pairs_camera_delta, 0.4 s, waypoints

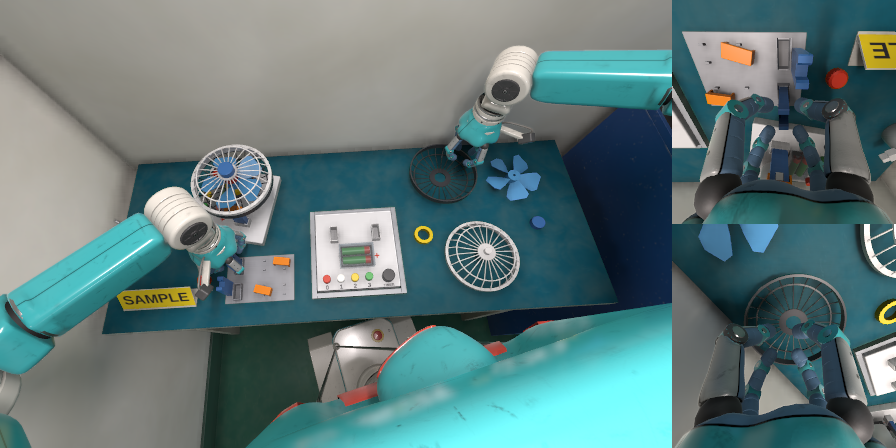R 290 -161 705, 1 38 92, -96 26 -10, 30, tips 0 -22 123, 21 0 123, 0 21 123, -21 0 123. L -222 71 640, 1 37 93, -66 70 -27, 35, tips 0 25 123, 24 0 124, 0 -24 123, -24 0 124. Base. Camera 694, -2 -38 -93

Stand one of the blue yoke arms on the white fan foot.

R: position x=+0 y=+0 z=+0 rotation rx=-0.1 ry=+0.1 rz=-0.2 grip=+1 thumb thumb_x=+0 thumb_y=+0 thumb_z=+0 index index_x=+0 index_y=+0 index_z=+0 middle middle_x=+0 middle_y=+1 middle_z=+0 ring ring_x=+0 ring_y=+0 ring_z=+0 | L: position x=+0 y=+5 z=+13 rotation rx=-0.2 ry=+0.0 rz=-0.6 grip=-25 thumb thumb_x=+0 thumb_y=-13 thumb_z=+0 index index_x=-13 index_y=+0 index_z=+0 middle middle_x=+0 middle_y=+12 middle_z=+0 ring ring_x=+13 ring_y=+0 ring_z=+0 | base forward=+0 left=+0 turn_left=+0.0
